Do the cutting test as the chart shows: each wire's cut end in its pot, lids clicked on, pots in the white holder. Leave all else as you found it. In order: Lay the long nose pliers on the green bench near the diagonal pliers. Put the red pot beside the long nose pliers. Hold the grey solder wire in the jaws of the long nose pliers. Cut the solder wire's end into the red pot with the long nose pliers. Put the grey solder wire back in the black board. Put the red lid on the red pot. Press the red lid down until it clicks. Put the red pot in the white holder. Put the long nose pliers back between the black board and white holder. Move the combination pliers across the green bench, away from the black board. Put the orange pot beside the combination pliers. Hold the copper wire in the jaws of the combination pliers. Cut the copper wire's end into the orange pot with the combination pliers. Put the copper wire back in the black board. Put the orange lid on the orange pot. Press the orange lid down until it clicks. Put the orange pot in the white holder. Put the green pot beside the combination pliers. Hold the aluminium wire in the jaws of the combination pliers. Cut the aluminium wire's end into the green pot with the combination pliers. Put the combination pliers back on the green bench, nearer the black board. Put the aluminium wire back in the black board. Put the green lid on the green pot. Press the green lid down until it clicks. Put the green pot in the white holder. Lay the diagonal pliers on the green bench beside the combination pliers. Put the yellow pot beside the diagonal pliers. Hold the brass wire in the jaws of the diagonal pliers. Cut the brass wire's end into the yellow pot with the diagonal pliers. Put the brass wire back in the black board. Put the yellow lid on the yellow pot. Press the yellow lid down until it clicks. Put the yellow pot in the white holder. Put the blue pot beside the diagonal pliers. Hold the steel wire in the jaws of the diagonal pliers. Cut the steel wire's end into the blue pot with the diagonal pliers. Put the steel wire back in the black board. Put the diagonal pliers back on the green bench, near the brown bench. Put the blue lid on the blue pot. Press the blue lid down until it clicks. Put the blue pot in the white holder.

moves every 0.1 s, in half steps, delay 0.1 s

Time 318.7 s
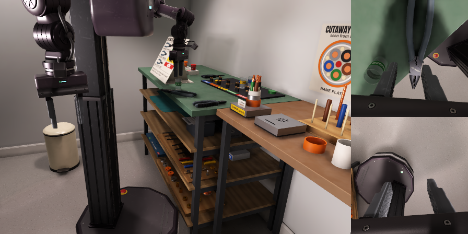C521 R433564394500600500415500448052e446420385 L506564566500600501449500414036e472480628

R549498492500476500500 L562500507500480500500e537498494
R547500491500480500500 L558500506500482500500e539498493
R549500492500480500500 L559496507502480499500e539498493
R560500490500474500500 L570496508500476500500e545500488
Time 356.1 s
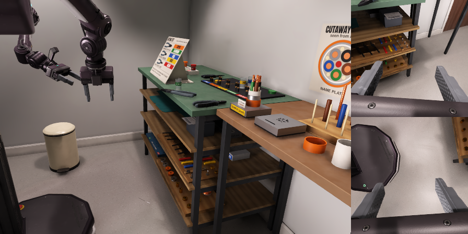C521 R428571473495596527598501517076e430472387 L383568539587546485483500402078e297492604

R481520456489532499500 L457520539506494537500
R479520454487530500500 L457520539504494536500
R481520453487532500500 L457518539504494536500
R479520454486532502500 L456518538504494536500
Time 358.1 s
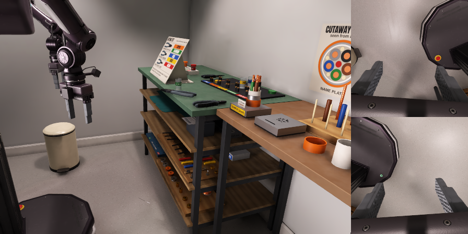C521 R417582448501600500587499450076e426474384 L348582570500600500500500400078e294476607

R500500500 L500500497
hold
hold
R508484525507490496484 L533492493500510497462
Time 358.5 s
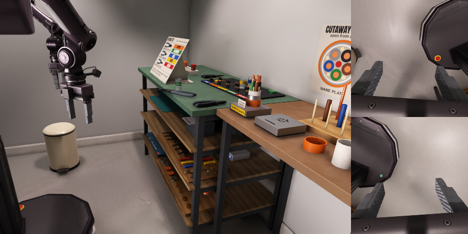C521 R418582448501600500587500450076e427474384 L348582569500600500500500400078e294476607

R517466551516478494500 L570486487499522493500
R523456570518474493500 L593482483501526492500
R527450580518474493500e525494520 L603480482501526492500
R526446583519474494500e528488526 L606478480499526493500
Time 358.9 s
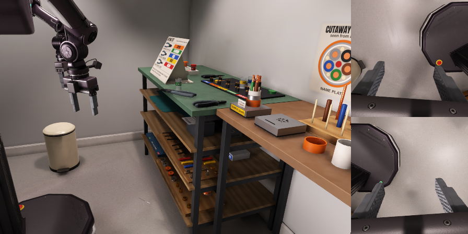C521 R421576458504599509592500462076e428473384 L361579567504600500487500401065e304481610

R524446583519474494500 L606478480499526493500
R522446581520474496500 L605478478498526491500
R521448580520474496500 L605478478496526493500e588508492
R519454568521476497500 L605478478496526493500e587504488
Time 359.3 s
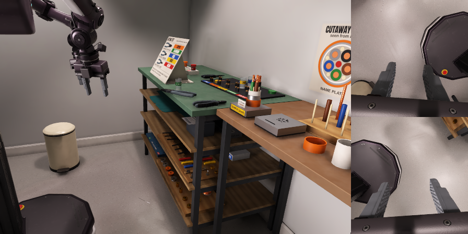C521 R427564477504597524598501481060e433471390 L385575563509600497467500406040e324486610

R514464554520478499500 L604478479498526491500e582498485
R506478529511486498500 L589480481496526493500e566496485
L568484484496524493500e548500485
L535490491499514496500
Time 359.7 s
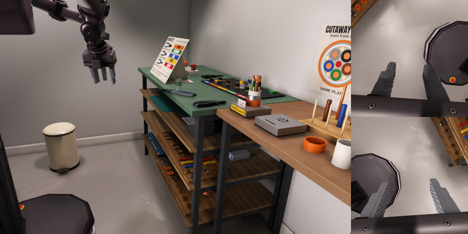C521 R431556488501593537600501497060e435470391 L408570558513599492449500414040e342486608

R497500500 L509496498
hold
hold
hold
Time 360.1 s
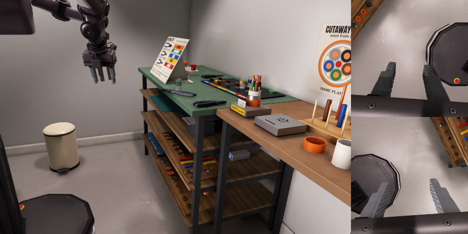C521 R430556488501593537600500497060e435470391 L413569557514599491443500418040e345486606

hold
L496498501
R497498500 L494498502
hold
hold
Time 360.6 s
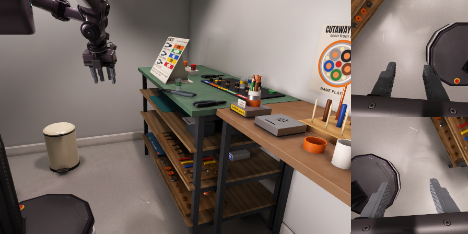C521 R431556488501593537600500497060e435470391 L413569558514599491444500417040e345486607

hold
B502502500
B510506501
B520513502
